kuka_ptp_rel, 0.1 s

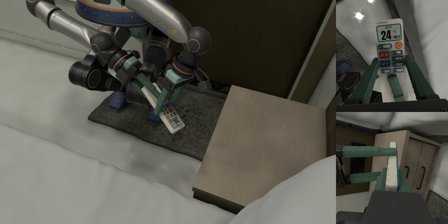R joints 59 -15 -90 63 -121 24 -99, 397 328 164, 17 84 -51, 8 -53 -84, 18. L joints 95 -16 116 104 101 82 -21, 411 359 153, 17 -29 -94, 91 -32 26, 51. Torso joints 62. Camera 919 573 691, -65 -26 -71, -39 92 2

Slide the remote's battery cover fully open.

R: PTP_REL {A1 -0.07, A2 1.00, A3 0.39, A4 1.99, A5 -1.57, A6 0.86, A7 1.48}
R: GRIP(15.0)
L: GRIP(41.6)
